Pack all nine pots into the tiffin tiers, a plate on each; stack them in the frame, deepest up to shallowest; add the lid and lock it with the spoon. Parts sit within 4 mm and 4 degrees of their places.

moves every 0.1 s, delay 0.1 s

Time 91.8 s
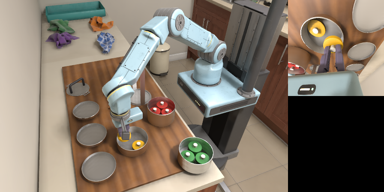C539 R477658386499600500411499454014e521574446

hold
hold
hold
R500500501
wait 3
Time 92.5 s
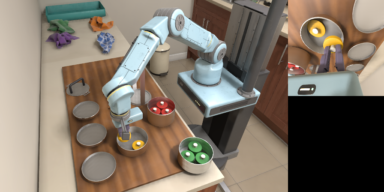C539 R477658386499600500411499454014e521574447

R500505500
R500511500
R500516500
R500516500
R500517500
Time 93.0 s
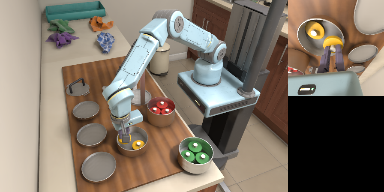C539 R477663386499600500411499454014e520576446

R500517500
R500513499
R500508498
R500504499
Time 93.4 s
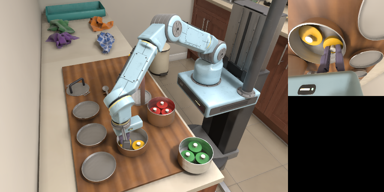C539 R477669386499600500411499454014e519579444

hold
hold
R500500500500500500510
R500500500500500500506
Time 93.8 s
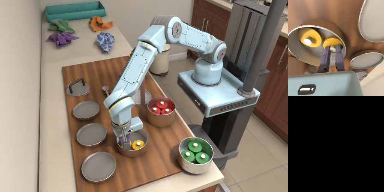C539 R477670385499600500411499454014e519580444

hold
hold
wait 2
R499492499
R498484500e499495506
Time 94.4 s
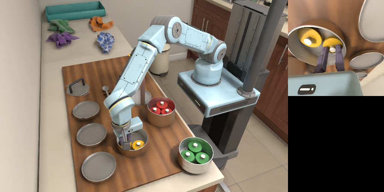C539 R477670385499600500411499454020e519580444

R497479505e499490510
R494480513500500500507e500487512
R489483526
R484489540
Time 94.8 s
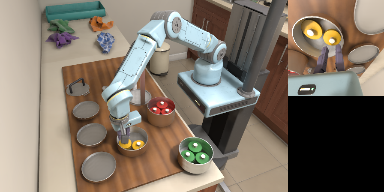C539 R476662388499600500411499454020e519576448

R480495548
R480499550
R480501550
R480501551
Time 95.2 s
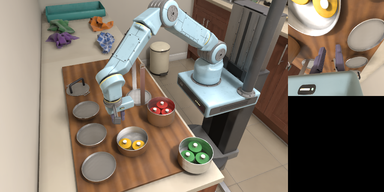C539 R468660407499600500411499454027e516569460

R481502551e490494532
R482502550
R484502552
R487502552
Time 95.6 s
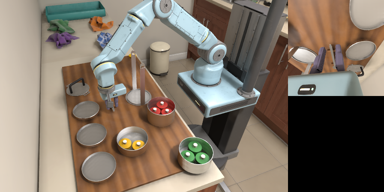C539 R459660429499600500411499454027e512566473

R490502553
R493502553
R497502553
R501501554e502492534
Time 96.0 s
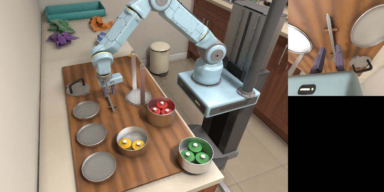C539 R454661455499600500411499454027e512561489

R504502553
R507502554
R510502552
R512502553
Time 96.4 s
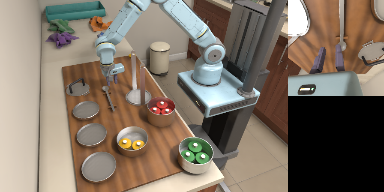C539 R455662475499600500411499454027e513558500

R512501553
R512502552
R513502552
R513502552e510496531
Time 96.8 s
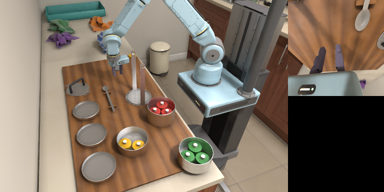C539 R460663498499600500411499454027e517555512

R512502552
R512502553
R512502552
R512501552
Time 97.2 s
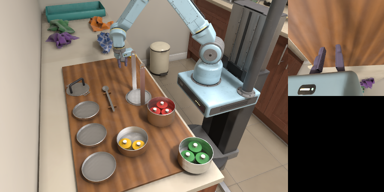C539 R465664521499600500411499454027e522553525

R513502552
R513502553
R512502552
R512502552e512507530
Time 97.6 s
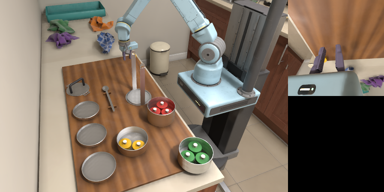C539 R470665544499600500411499454027e526554537

R512502549
R510501544
R507501532
R505501520
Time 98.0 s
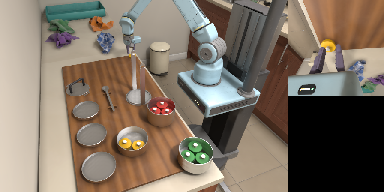C539 R475665565499600500411500454027e531557548

R502501509
R500500503
hold
hold
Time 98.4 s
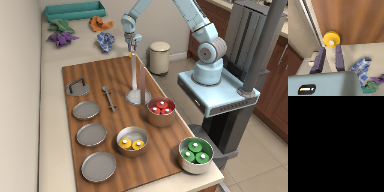C539 R476666571499600500411500454027e532558551

R501504500
R501509501
R502513501
R502514501
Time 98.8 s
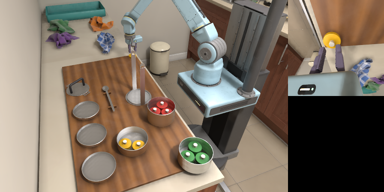C539 R476668571499600501411500454027e531559552

R502511500
R501507500
R501504500
hold
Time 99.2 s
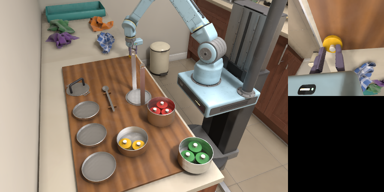C539 R477672571499600501411500454027e530561553

R500500500
R500500500500500499473
hold
R500500500500500500500
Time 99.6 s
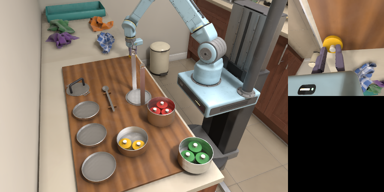C539 R477673571500600501411500454018e529561553

hold
hold
hold
R499495499
R499490496
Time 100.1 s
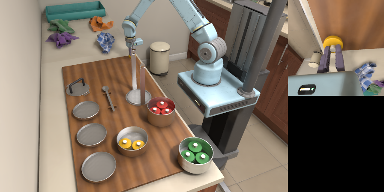C539 R477673571500600501411500454014e529561553

R496489484
R492491471
R488493459500501500500e493492479
R486493452e491493476
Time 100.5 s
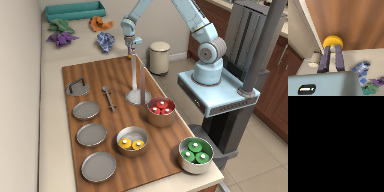C539 R475669565500600501411500454014e529558548

R485494449500502500500e489494473
R485495448
R486496449500502500500
R486495449499503500500
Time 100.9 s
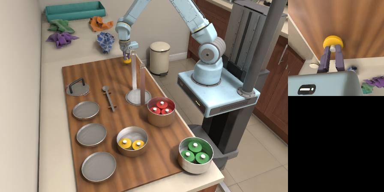C539 R469666543500600501410500456014e525555536

R485495448499503500500
R485496448500502500500
R485496447500502500500
R485496448500502500500
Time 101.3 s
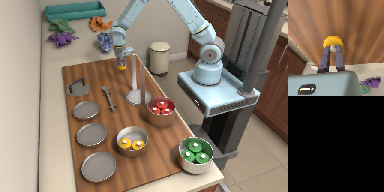C539 R463664517500600500408500460014e519554520

R486495449500503500500e490503474
R487496448500503500500e491504475
R488495447500502500500
R491495447499502500500
